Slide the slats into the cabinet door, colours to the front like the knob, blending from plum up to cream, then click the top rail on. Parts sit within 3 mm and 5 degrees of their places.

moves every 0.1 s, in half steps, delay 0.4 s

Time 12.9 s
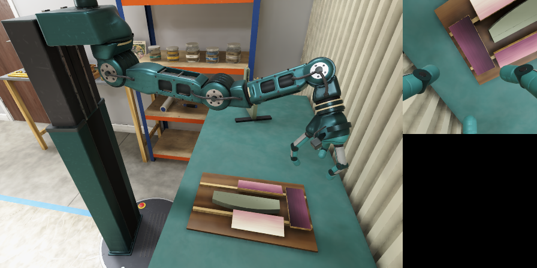C533 R571604368500600500468500595081t500451653i542524652m458524653e506567406

R500546500e500544500
R500542500e500544500
R500544500e500546500
R500546500e500546500
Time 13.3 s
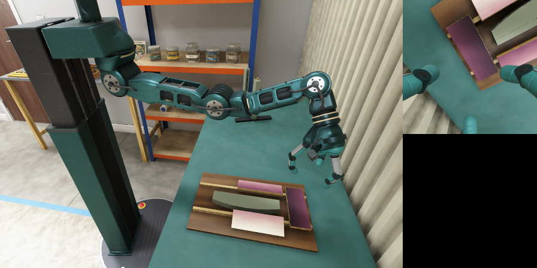C533 R571613368500600500468500595081t500451653i542524652m458524653e506576406

R500546500e500546500
R500544500e500544500
R500538500e500542500
R500532500e500538500
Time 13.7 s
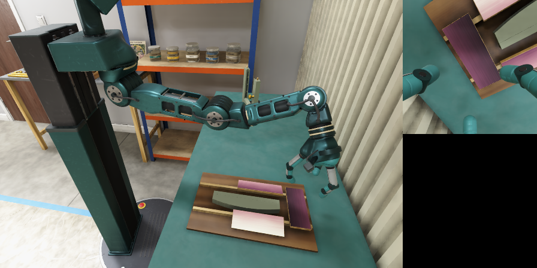C533 R571622368500600500468500595081t500451653i542524652m458524653e506585406

R500526500e500530500
R500520500
R500512500
hold
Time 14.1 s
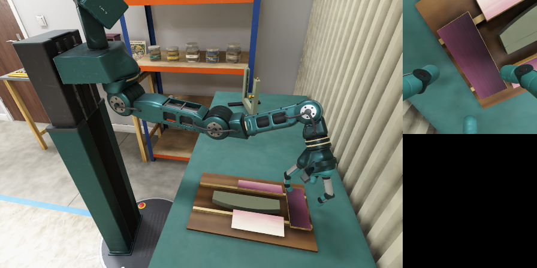C533 R571630368500600500468500595081t500451653i542524652m458524653e506592406

hold
hold
R498506500
R497526494
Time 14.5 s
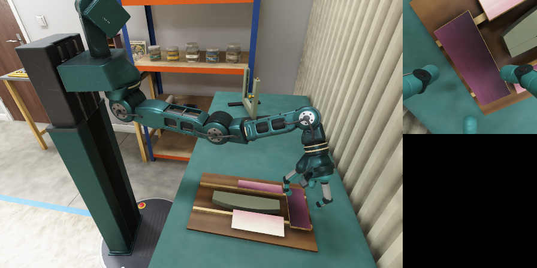C533 R571634368500600500468500595081t500451653i542524652m458524653e506596406

R493546489500502500500
R495546491
R498538496
R500530500
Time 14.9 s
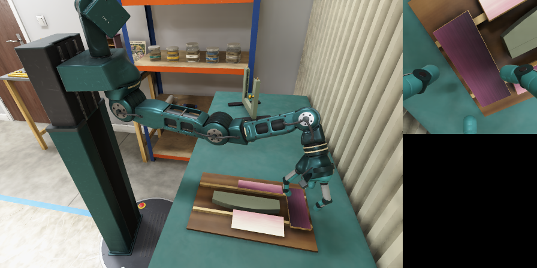C533 R571636368500600500468500595081t500451653i542524652m458524653e506597406

R500530500
R500524500
R500520500
R500514500
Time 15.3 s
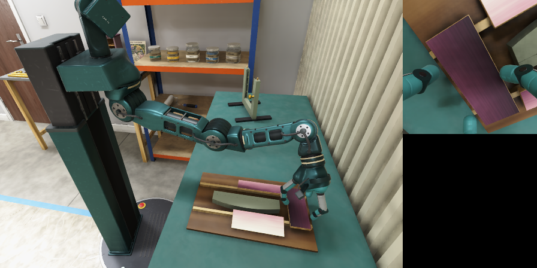C533 R570644367500600500469500595081t500451653i542524652m458524653e505603405

R500512502t500503500m502499500
Rt500505500m504498500
Rt500505500m500500501
Rt500505500
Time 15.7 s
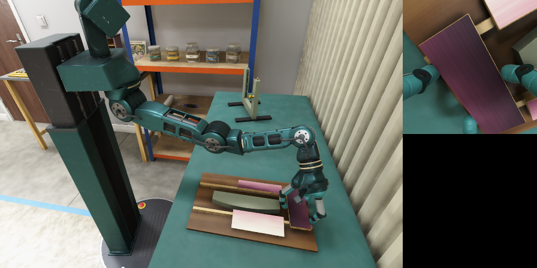C533 R570648366500600500469500595080t500451653i543525652m459524652e504605405

Rt500505500i499500500
Rt500506500m498501500
Rt500506500
Rt500501500i499500500m501500500
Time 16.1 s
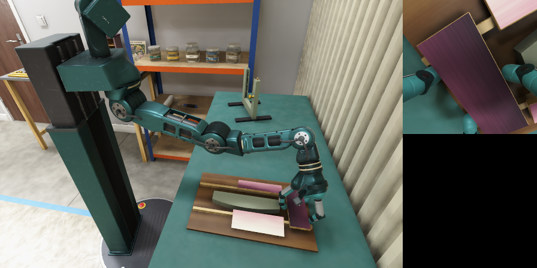C533 R570649367500600500469500595076t500456653i543525653m462522652e504605406

Rt500503499i493496499m506497499
Rt500507498i487493498m511494498
Rt500510497i484491497m513493497
Rm510495498
Rt500510498i489494498m510494498
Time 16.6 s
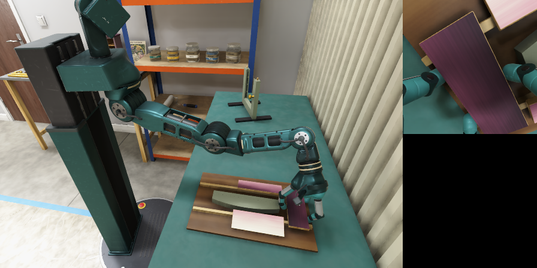C533 R570649367500600500469500595074t500460653i544526653m462522652e504605406

Rt500508499i493496499m508495498
Rt500508499i494496499m508495498
Rt500507499i494497499m506496498
R502498498t500506499i494497499m505497499
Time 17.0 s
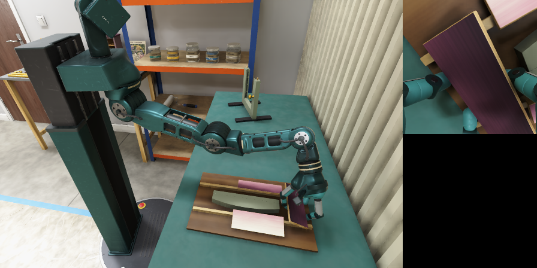C533 R570649367500600500468500595048t500469650i530518650m473515650e504605406

R506498497t500505500i495497500m505497500
R509498495t500504500i496497500
R507500495t500503500m503498500
R504498496t500494502i504502501m495503502
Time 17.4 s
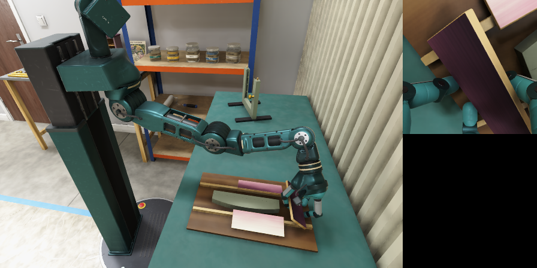C533 R570649367500600500468500595030t500479649i523514649m482510648e504605406

R502498498t500477504i516509503m480511504
Rt500467503i524514503m471517504
Rt500473501i521512502m475514502
R498498498t500485500
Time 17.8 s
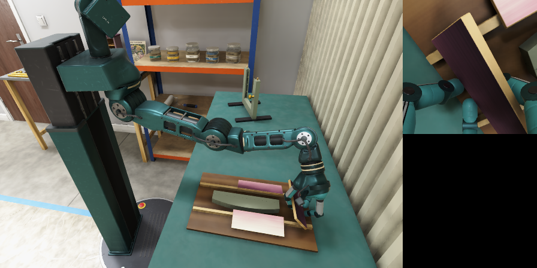C533 R572649366500600500468500595020t500484649i519511649m486508648e505600405

R496498500
R494498499
R494498501
R494496501
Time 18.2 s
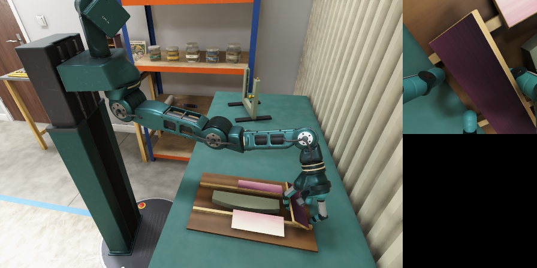C533 R572649366500600500469500595074t500454653i539523652m462522653e505600405

R494496501
R492498501
R492498499
R494500499
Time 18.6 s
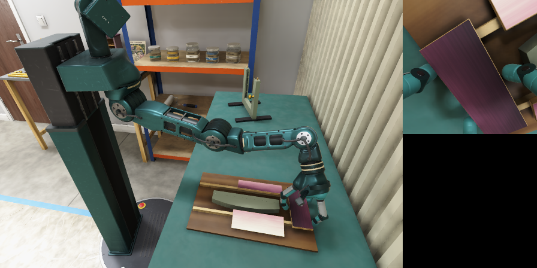C533 R571648366500600500468500595086t500449653i544525652m456525652e504603405

R494500499
hold
hold
Rm499500501
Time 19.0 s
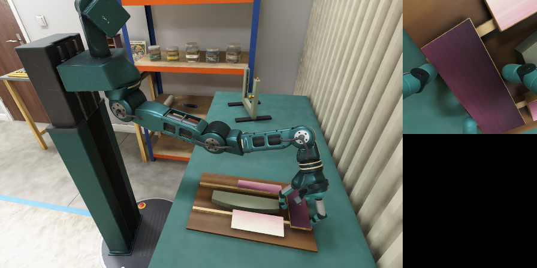C533 R570647366500600500468500595086t500449653i544525652m456525652e504605405

hold
Rt500500499
hold
Ri498499500m501499500
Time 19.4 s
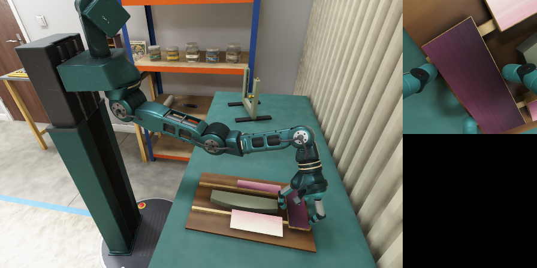C533 R569647366500600500468500595086t500448653i544525652m456525652e504606405

R500502502500502500500t500504500i495497500m505497499
R498504504t500509500i490494499m510494498
Rt500512499i487492498m513492497
Rm511494498
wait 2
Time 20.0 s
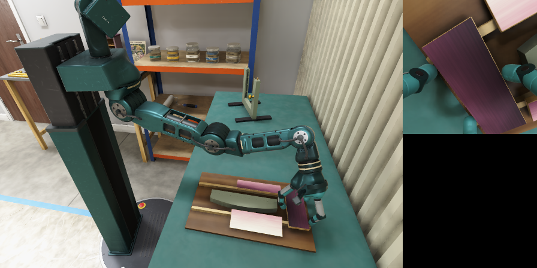C533 R569648366500600500469500595082t500449652i542524652m458524652e504606405

hold
R502462504498502498500
R505424515495504493500
R510400543491504487500
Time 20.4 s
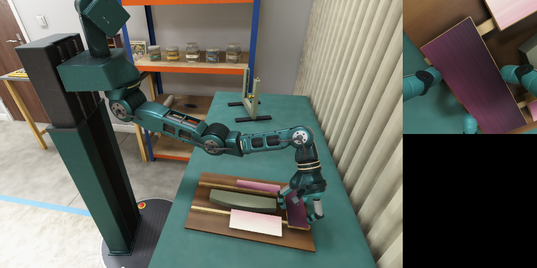C533 R569648366500600500469500595074t500456652i542524652m463521651e504607405

R512404576490506483500
R516416600490504479500
R519428612492504479500
R516438616494502479500
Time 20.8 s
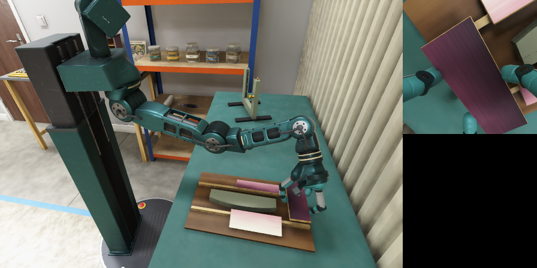C533 R570636370504600497471504596073t500456652i542524652m464521651e505605408

R512440618494500479500
R508444619494500477500
R506444621494500475500
R504446623496500476500
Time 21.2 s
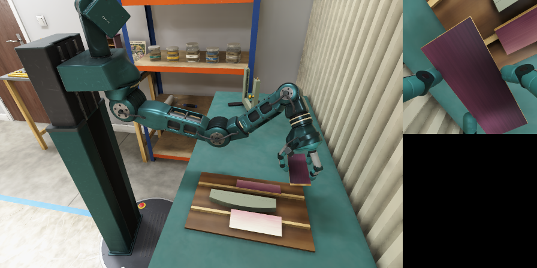C533 R574620391520598490476515596073t500456652i542524652m464521651e508608422

R500448623496498476500
R498448622497496474500
R496448622497496474500
R492448622497496474500
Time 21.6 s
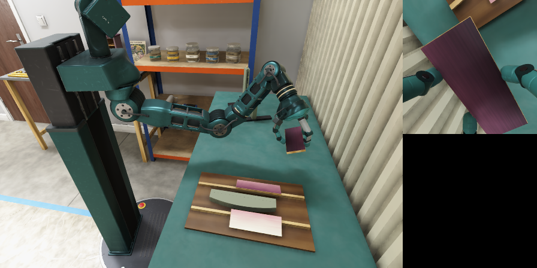C533 R575608416536592486479522595073t500456652i542524652m464521651e508609439

R490448622497496472500
R486450621497494470500
R484452621497494470500
R482454623499494472500
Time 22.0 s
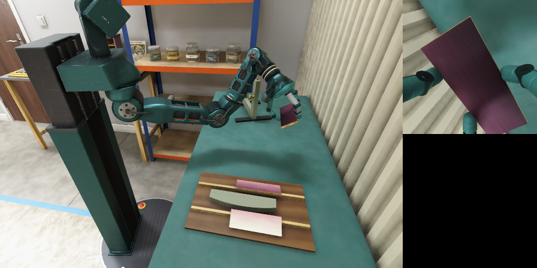C533 R575597441554583485481529594073t500456652i542524652m464521651e505609457

R480454623499492470500
R476454622497490470500
R474458622497490468500
R472464622499490468500
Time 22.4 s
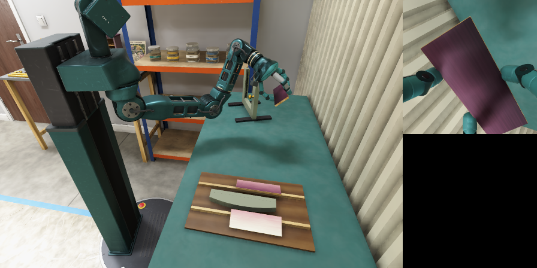C533 R572587467570570486485534593073t500456652i542524652m464521651e498608474

R469472624499488468500
R467482625497488468500
R467494627497486466500
R467510625497484466500
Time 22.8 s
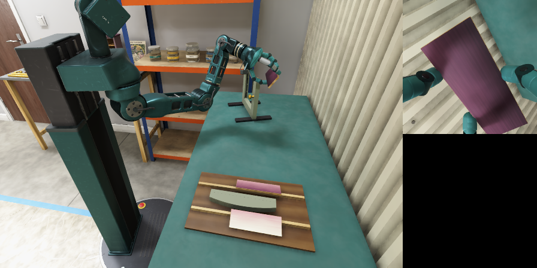C533 R567577492585552491487539591073t500456652i542524652m464521651e488609489

R468524619495484465500
R475538604495484465500
R483546587495484465500
R496546558497486470500
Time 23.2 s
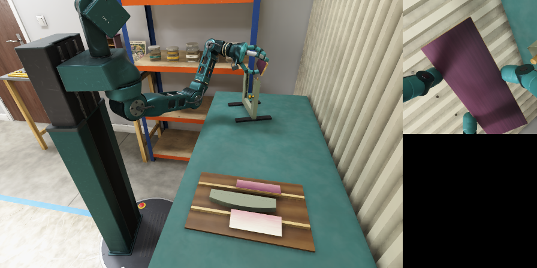C533 R561574515594533497488543590073t500456652i542524652m464521651e478611497

R505538531498490476500
R507522511499494486500
hold
hold
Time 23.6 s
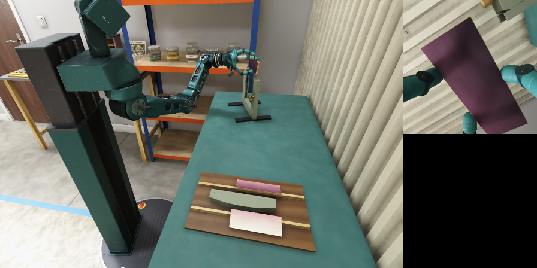C533 R557582536599509507489549587073t500456652i542524652m464521651e468620500

hold
hold
hold
R500498496
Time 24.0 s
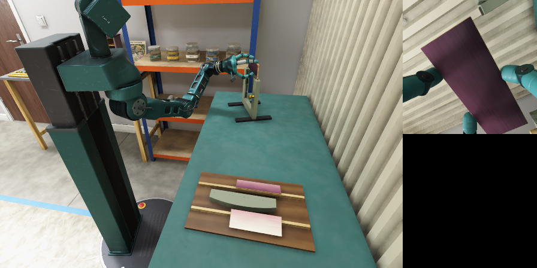C533 R558585539599500511491550586073t500456652i542524652m464521651e467625499

hold
hold
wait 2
R496504500502500500500
R492506499
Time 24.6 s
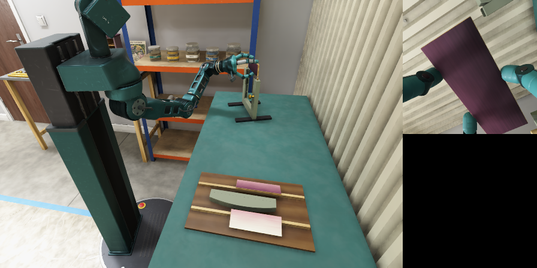C533 R558585538599501510491550586073t500456652i542524652m464521651e467625498

R492508499
R496508500
R498510500
R500512500
R500512500
R500512500
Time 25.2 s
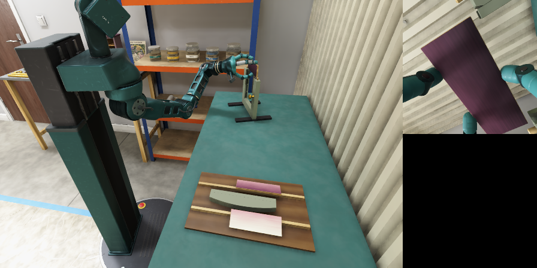C533 R557587538599501510491549587073t500456652i542524652m464521651e466626498

R500510500
hold
hold
hold
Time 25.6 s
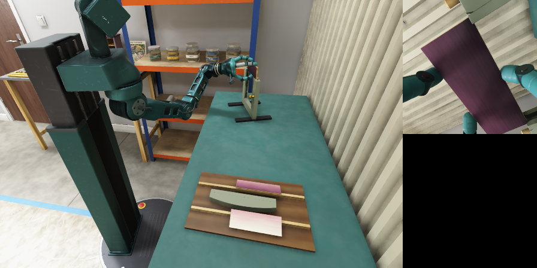C533 R556589538599501510491549586073t500456652i542524652m464521651e466627498

hold
hold
R500500500
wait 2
R500528500
R500556500
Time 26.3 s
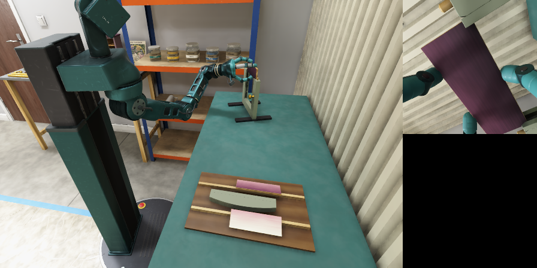C533 R556590538599501511490549587073t500456652i542524652m464521651e466628497

R502580500
R502588500
R500594500
R500590500
R500580500
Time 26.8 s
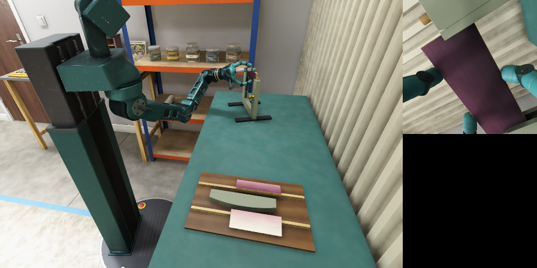C533 R556597538599501511491549587073t500457652i542524652m464521651e465630496

R500568500
R500552500
R500538500
R498520500t500501500i490494499m503498500
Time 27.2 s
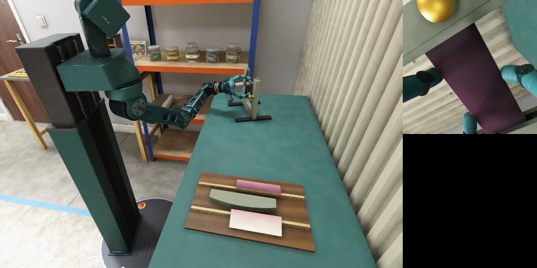C533 R556618538599500511491549587073t500457651i542524652m464521651e462637492

R496506500t500497501i496498500m498501501
R492502499t500495501i499500500m494503501
R488502499t500495501i499500500m494504501
R484500498t500496500m494503500
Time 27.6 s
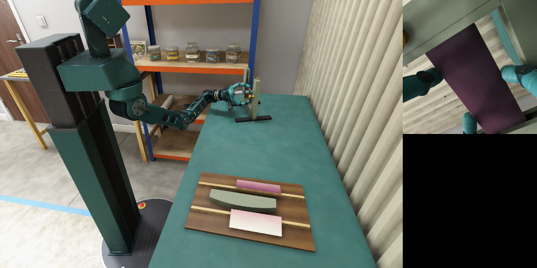C533 R556626538599500510491549587073t500457652i542524652m464521651e462638492

R482498498t500498500m497502500
R480500498t500499500m499500500
R480500496t500501500
R478498496
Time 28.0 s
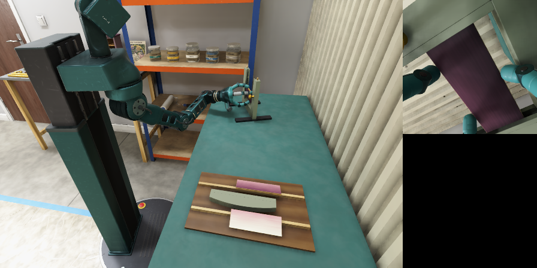C533 R555627538599501511491549587080t500452653i543525652m459524653e461639491

R476498498
R484498498
hold
R500500498
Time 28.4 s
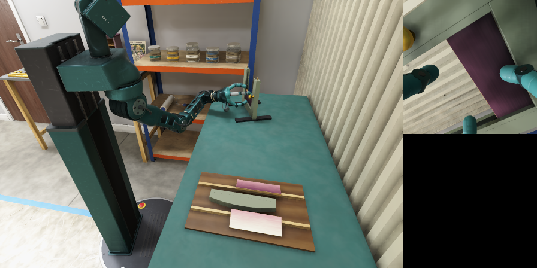C533 R550626537599501511490549587082t500451653i542524652m457525653e458642490

hold
hold
R500494500
R500482500e500488500
R500468500e500472500
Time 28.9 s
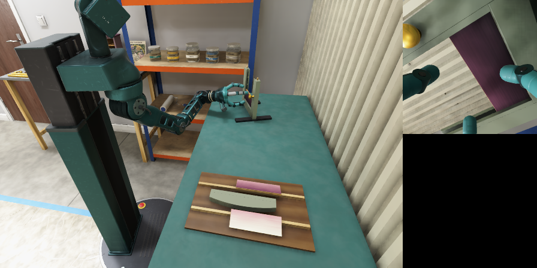C533 R548626537599501510491549587082t500451653i542524652m457525653e457644489

R500458500e500460500
R500448500e500456500
R500448500e500456500
R500454500e500456500
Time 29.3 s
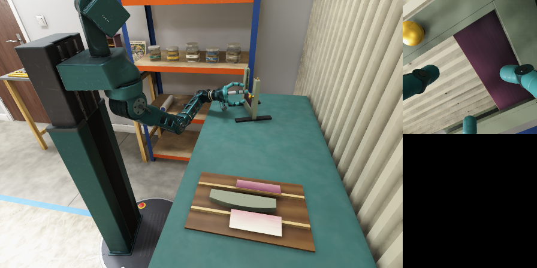C533 R548623537599501510491549587082t500451653i542524652m457525653e457641489

R500458500e500458500
R500460500e500460500
R500458500e500460500
R500460500e500460500
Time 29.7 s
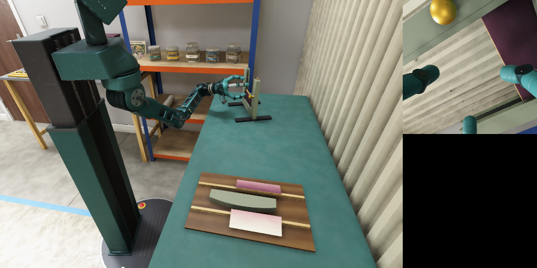C533 R548612537599501510491549587082t500451653i542524652m457525653e457632490

R500462500e500460498
R500462500e500460498
R500458500e500460498
R500460498e500460498
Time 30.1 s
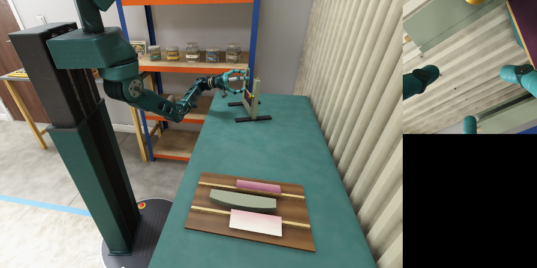C533 R548604537599501510491549587082t500451653i542524652m457525653e457623490

R500460500e500458498
R500458500e500458500
R500458500e500460500
R500460500e500460498
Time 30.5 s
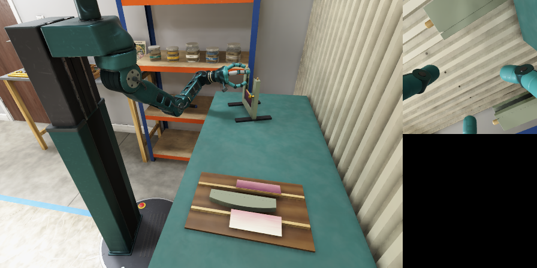C533 R548596537599501511491549587082t500451653i542524652m457525653e457615490

R500466500e498460498
R500474500e498464498
Re498478498
R500496498
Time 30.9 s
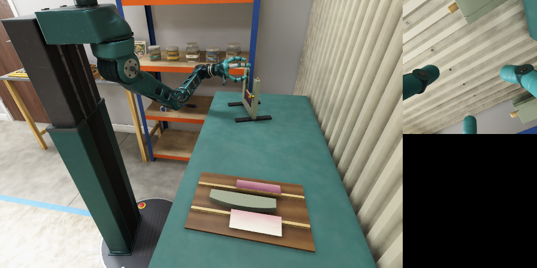C533 R548587537599501511491549587082t500451653i542524652m457525653e457607490

hold
R500498500
hold
hold
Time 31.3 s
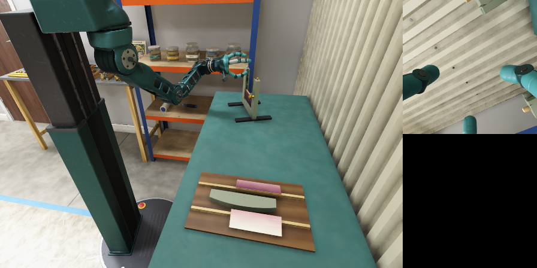C533 R548584537599501511491549587082t500451653i542524652m457525653e457602490

R501502474501506508500
R500508438502514518500
R502512404501522526500
R502514386501526532500
R500518377500526536500
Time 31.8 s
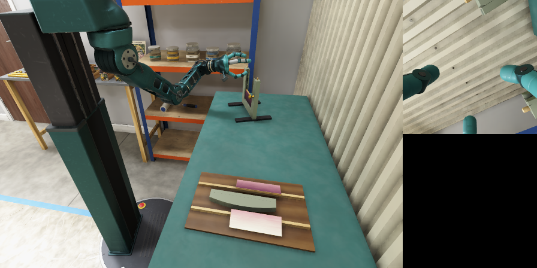C533 R548584536600502509491549587082t500451653i542524652m457525653e457602489

R500522377500524538500
R502528380500524538500
R502532380498522538500
R502536380498520540500
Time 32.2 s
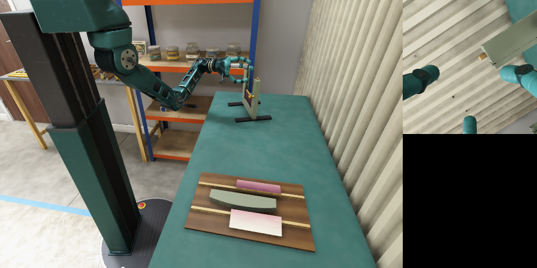C533 R548588513597524493495547588082t500451653i542524652m457525653e457608482

R502540380498518542500
R502542382498518542500
R502546384498516542500
R502546386498516542500
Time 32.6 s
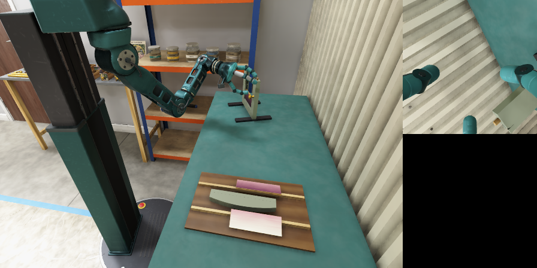C533 R548595488585549480495546589082t500451653i542524652m457525653e461611474

R500546383498514542500
R496546383500512540500
R494546383500512540500
R492546383500510540500
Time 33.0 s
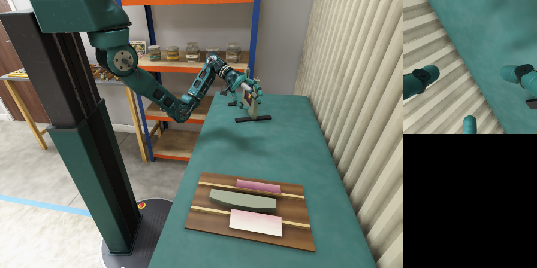C533 R548605464563571470491545589082t500451653i542524652m457525653e467612465

R492544383500510542500
R488544382502508542500
R486542384504508541500
R483544386504508539500
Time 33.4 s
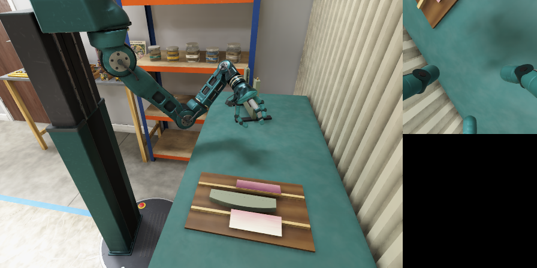C533 R546614442541585466487542590082t500451653i542524652m457525653e472613457

R481544386504506541500
R482544398504504539500
R485542414506502537500
R490538441507500531500
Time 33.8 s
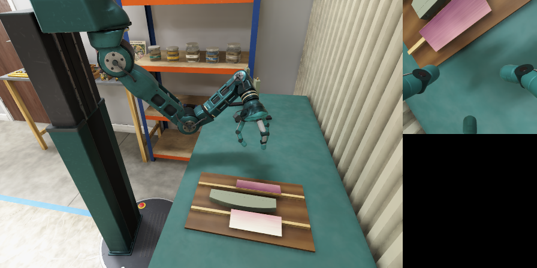C533 R542625415508594467480534592082t500451653i542524652m457525653e478611442

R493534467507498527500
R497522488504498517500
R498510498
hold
